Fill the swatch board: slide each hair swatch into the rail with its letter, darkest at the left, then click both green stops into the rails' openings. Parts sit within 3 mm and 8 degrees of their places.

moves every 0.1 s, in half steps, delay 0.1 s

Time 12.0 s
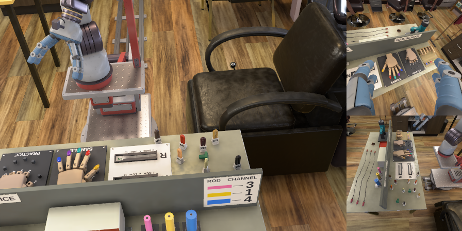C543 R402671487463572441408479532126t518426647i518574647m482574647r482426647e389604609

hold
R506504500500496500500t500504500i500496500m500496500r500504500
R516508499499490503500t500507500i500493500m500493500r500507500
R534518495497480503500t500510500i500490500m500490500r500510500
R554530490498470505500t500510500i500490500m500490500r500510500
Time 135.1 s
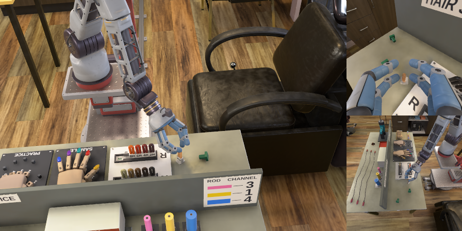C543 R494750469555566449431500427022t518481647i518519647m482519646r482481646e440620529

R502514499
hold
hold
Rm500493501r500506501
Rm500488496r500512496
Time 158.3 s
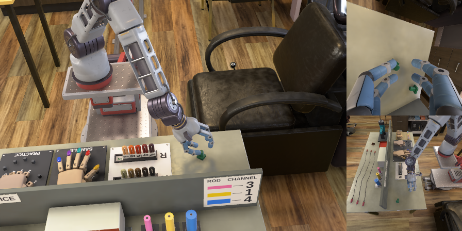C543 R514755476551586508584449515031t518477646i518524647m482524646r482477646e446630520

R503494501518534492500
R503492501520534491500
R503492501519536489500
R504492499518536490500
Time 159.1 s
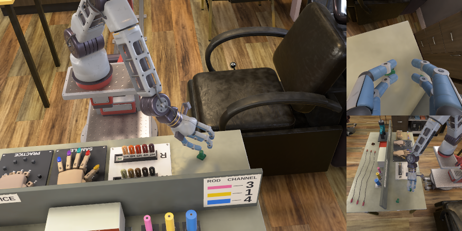C543 R516752476564577501571441461031t518477646i518524647m482524646r482477646e443628521

R502492499520534491500
R502492499518534492500
R500492500518534490500
R500494500519534489500
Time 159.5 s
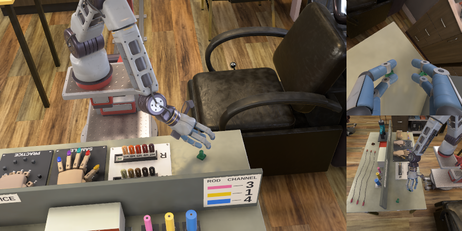C543 R516750476569573496555444438031t518477646i518524647m482524646r482477646e443626522

R500494500520534491500
R500494500520534491500
R498494501518534492500
R497496499520534491500
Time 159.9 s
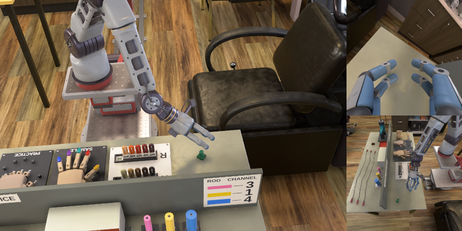C543 R517749476572569489534451420031t518477646i518524647m482524646r482477646e442625523

R498498501520534491500
R496500501520534491500
R496500501518534492500
R496500499518534492500
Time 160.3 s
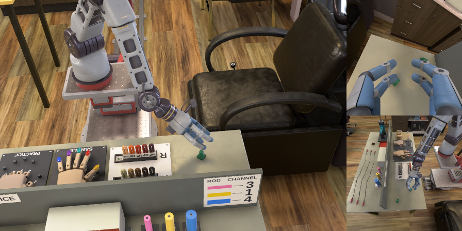C543 R516748475572566481511462408031t518477646i518524647m482524646r482477646e443624525

R496502499520536491500
R497502499520536491500
R497504499518534492500
R496504499518534492500
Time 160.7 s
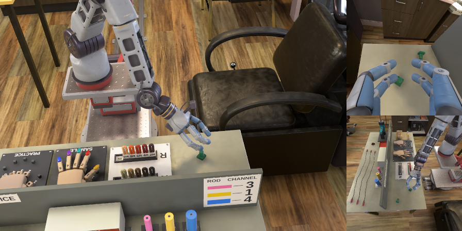C543 R515748475571565472485475404031t518477646i518524647m482524646r482477646e444624527

R496504499518534490500
R496504499518534490500
R496506499518534490500
R496508499516532492500
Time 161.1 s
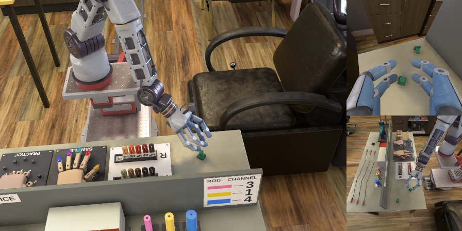C543 R514749475568564464462489408031t518477646i518524647m482524646r482477646e445624528

R496514501513524494500
R494516502508514497500
R494512502
R499504503500502500500
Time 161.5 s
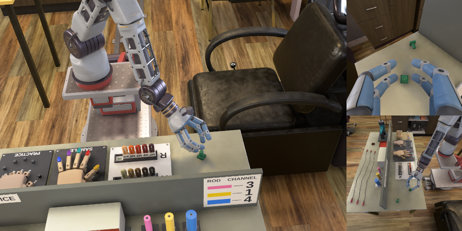C543 R513752475564565459446500416031t518477646i518524647m482524646r482477646e447625529

hold
hold
R500502500i500499500
R503510497500498500500t500501500i500498500m500499500r500501500
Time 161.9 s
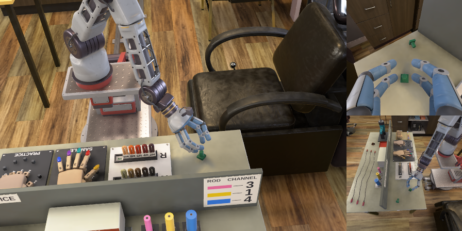C543 R513752475564565458445500416031t518477646i518524647m482524646r482477646e448625529

R506520494500496500500t500504499i500493498m500493498r500506498
R510530492500494500500t500501500i500499500m500499500r500501500
R509534495t500502500i500497500m500498500r500502500
R505532496500498500500t500499501i500502501m500502501r500498501
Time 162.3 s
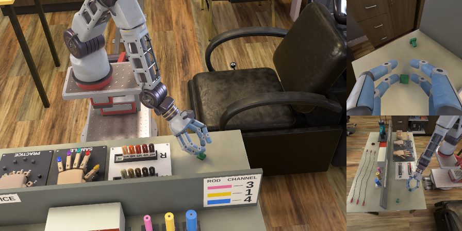C543 R514756474565565460447500415025t518479646i518520646m482520646r482480645e450628526

R502522499500498500500
R500512500t500499500i500502500
hold
hold
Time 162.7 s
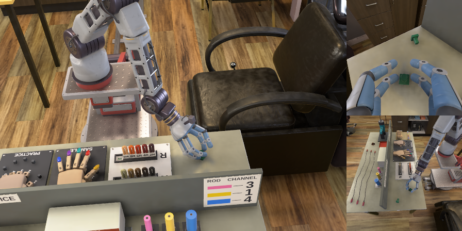C543 R515761474565565461449500414027t518478647i518521647m482522646r482479646e452631523

hold
Rm500493500r500507500
Rm500488497r500512497
Rm500488497r500512497
Rm500488496r500512496
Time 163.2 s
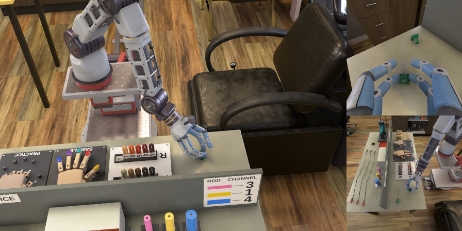C543 R515761474565565461449500414028t518478646i518522646m482515645r482485645e452631523

Rm500488495r500512495
Rm500488495r500513495
Rm500488495
hold
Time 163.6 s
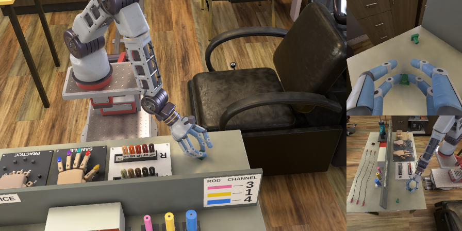C543 R515761474565565461449500414028t518478646i518522646m482514645r482487645e452631523

hold
R500480500r500512495
R500458500
R500426500500498500500
R499406498500494500500
R494390496500488500500
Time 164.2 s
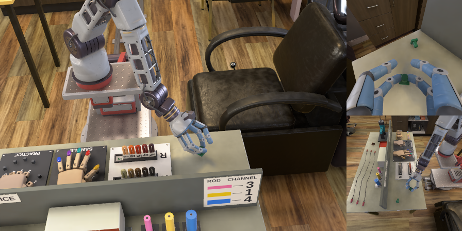C543 R515753474566565461449500414028t518478646i518522646m482514645r482487645e448626527

R482394491500482500500
R457412485500480500500
R432434475500480500500
R410464467500478500500
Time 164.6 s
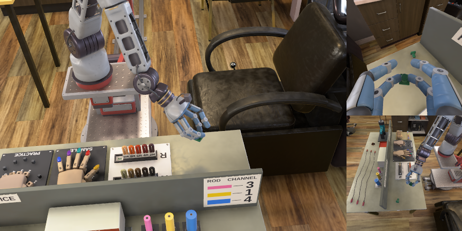C543 R511732472569564468458500409028t518478646i518522646m482514645r482487645e435615536

R401486464500478500500
R394498463502478499500
R394500463500478500500
R393500461501476502500
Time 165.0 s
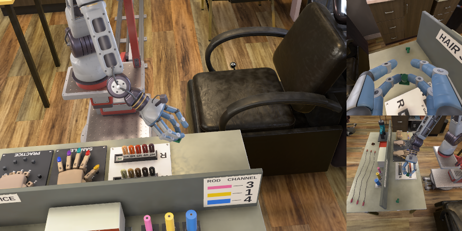C543 R492727466573564478472499404028t518478646i518522646m482514645r482487645e422613533

R394500463501476502500
R393500461500478500500
R394502463500478500500
R395502460500478500500
